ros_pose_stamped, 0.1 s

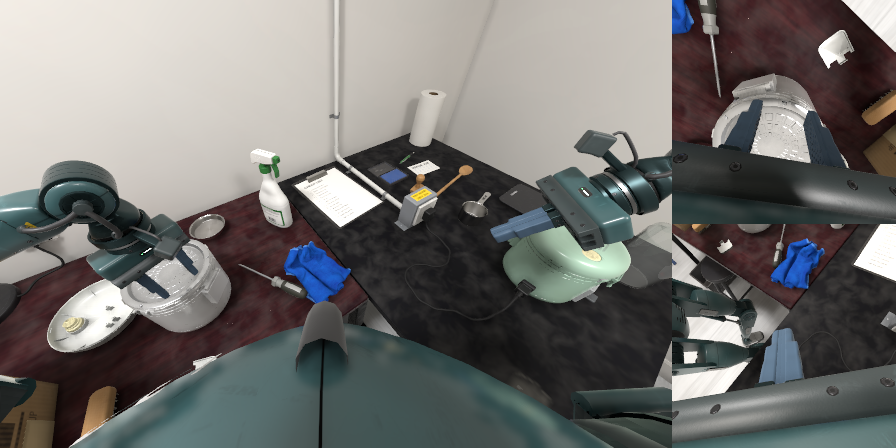R 336 -287 296, 11 70 -71, 99 -17 -1, 0. L 331 288 196, -2 -4 -100, -80 60 -1, 47. Base. Head -2 47. Camera 109 -3 579, 68 -3 -74, -4 -100 0
right_pose: {position: {x: 0.3359, y: -0.2870, z: 0.2955}, orientation: {x: -0.707, y: -0.595, z: -0.290, w: 0.249}}
right_gripper: {position: 0.0000}
left_pose: {position: {x: 0.3305, y: 0.2876, z: 0.1958}, orientation: {x: 0.449, y: -0.893, z: 0.013, w: 0.020}}
left_gripper: {position: 0.0470}
base: {forward: 0.0000, left: 0.0000, turn_left: 0.000}
head: {pan: -0.044, tilt: 0.827}

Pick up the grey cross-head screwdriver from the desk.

right_pose: {position: {x: 0.3358, y: -0.2872, z: 0.2955}, orientation: {x: -0.707, y: -0.595, z: -0.290, w: 0.249}}
right_gripper: {position: 0.0031}
left_pose: {position: {x: 0.3322, y: 0.2736, z: 0.2394}, orientation: {x: 0.491, y: -0.868, z: 0.046, w: 0.066}}
left_gripper: {position: 0.0507}
